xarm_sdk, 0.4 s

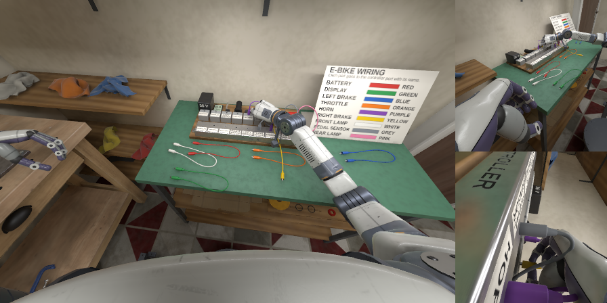R 728 -194 72, 86 -17 -48, 30 93 22, 0, tips 13 35 106, 19 56 109, 7 45 63, -10 44 56, -22 42 51. L 389 479 183, -25 -49 -84, -75 64 -15, 24, tips 15 -28 124, 21 -66 125, 4 -66 125, -12 -67 122, -27 -69 109. Base. Camera 123 -3 538, 61 -3 -79, -5 -100 0
right.set_servo_cartesian([728.4, -193.8, 72.3, 155.9, 57.9, 141.2])
right.set_gripper_position(4)
right.move_thumb(13.5, 34.9, 106.2)
right.move_index(18.5, 55.7, 108.6)
right.move_middle(6.8, 45.0, 62.9)
right.move_ring(-10.1, 43.8, 56.1)
right.move_little(-21.7, 41.8, 50.8)
left.set_servo_cartesian([388.8, 478.9, 183.2, -169.6, -31.7, -136.1])
left.set_gripper_position(211)
left.move_thumb(15.1, -27.5, 124.4)
left.move_index(21.0, -66.1, 125.4)
left.move_middle(4.1, -66.5, 125.0)
left.move_ring(-12.4, -67.2, 121.7)
left.move_little(-27.4, -68.8, 109.3)
base.move(0.0, 0.0, 0.0)

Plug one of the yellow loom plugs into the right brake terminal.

right.set_servo_cartesian([728.6, -194.0, 58.6, 156.6, 57.7, 141.7])
right.set_gripper_position(0)
right.move_thumb(20.1, 55.3, 93.5)
right.move_index(23.1, 35.5, 94.2)
right.move_middle(6.8, 45.0, 63.0)
right.move_ring(-10.2, 43.8, 55.9)
right.move_little(-21.2, 41.8, 51.0)
left.set_servo_cartesian([390.4, 478.6, 182.9, -169.7, -31.8, -136.1])
left.set_gripper_position(207)
left.move_thumb(15.2, -27.5, 124.4)
left.move_index(21.0, -66.4, 124.7)
left.move_middle(4.1, -65.8, 125.5)
left.move_ring(-12.4, -67.1, 121.7)
left.move_little(-27.3, -68.6, 109.3)
base.move(0.0, 0.1, 0.0)
